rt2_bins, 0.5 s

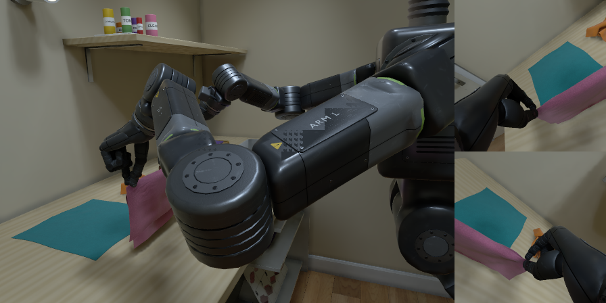R 537 -22 978, 9 3 -100, 100 -1 9, 0, tips 15 42 124, 17 57 125, 7 45 63, -10 43 56, -22 42 51. L 539 215 977, 9 -4 -100, -100 1 -9, 0, tips 15 -41 125, 16 -53 126, 6 -45 63, -10 -43 56, -22 -42 51. Base. Camera 113 745 1191, 36 -90 -24, -93 -36 -2

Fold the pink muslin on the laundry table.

0 128 126 128 128 128 128 254 128 128 128 128 128 128 128 128 128 128 128 128 128 128 128 128 126 128 128 128 128 255 128 128 128 128 128 128 128 128 128 128 128 128 128 128 128 129 34 127
